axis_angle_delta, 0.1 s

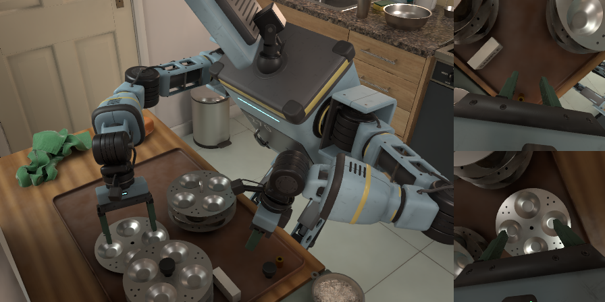R 639 67 55, 9 32 -94, 95 -30 -1, 94. L 439 273 72, 17 -25 -95, -86 -51 -2, 44. Base. Camera 911 746 796, -52 -62 -59, -77 64 0

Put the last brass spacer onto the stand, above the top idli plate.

right position: 0.0 0.0 0.0; rotation: 0.01 -0.90 -0.44 0.3
left position: -0.8 1.5 -0.4; rotation: -0.04 0.04 1.00 9.0; gripper: 3.9
base: 0.0 0.0 0.0
